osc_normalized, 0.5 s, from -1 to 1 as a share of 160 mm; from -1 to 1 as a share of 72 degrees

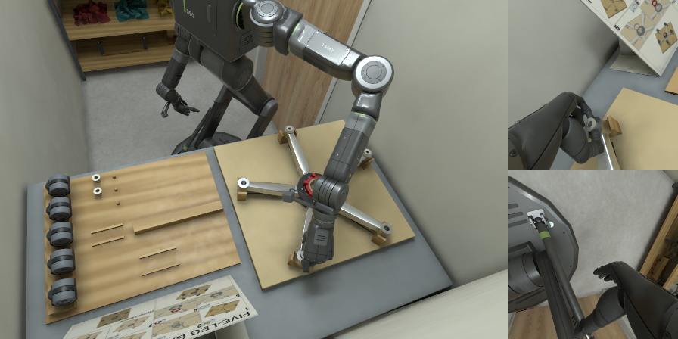R -42 -210 488, -65 53 -54, 3 -69 -72, 96, tips 15 -12 123, 21 106 124, 4 106 125, -12 107 122, -28 104 102. L 323 703 905, 3 1 -100, -81 -59 -3, 11, tips 18 -28 107, 18 -62 108, 7 -45 63, -10 -43 56, -22 -41 51. Base. Camera 687 720 1776, -46 -30 -84, -68 73 11

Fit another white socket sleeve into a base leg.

[0.000, 0.000, 0.000, 0.000, 0.000, 0.000, -1.00, 0.000, 0.000, 0.000, 0.000, 0.000, 0.000, 0.000, 0.000, 0.000, 0.000, 0.000, 0.000, 0.000, 0.000, 0.000, 0.000, 0.000, 0.000, 0.000, 0.000, 0.000, 0.58, -0.001, 0.016, -0.006, 0.000, -0.036, 0.000, -0.006, 0.004, 0.050, 0.002, 0.020, 0.054, 0.004, 0.008, 0.035, 0.000, 0.000, 0.000]
